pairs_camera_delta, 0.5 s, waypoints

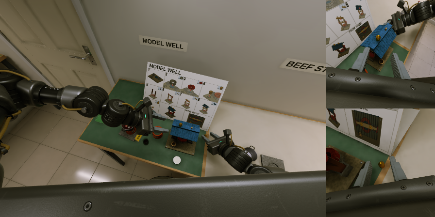R 243 149 714, -28 -27 92, 94 -29 20, 41. L 4 68 555, 79 25 56, 12 83 -55, 50. Base. Camera 708, 0 -56 -83

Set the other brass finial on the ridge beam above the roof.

R: position x=-3 y=+2 z=+16 rotation rx=-0.1 ry=+0.0 rz=-0.1 | L: position x=+0 y=+0 z=+0 | base forward=+0 left=+0 turn_left=+0.0
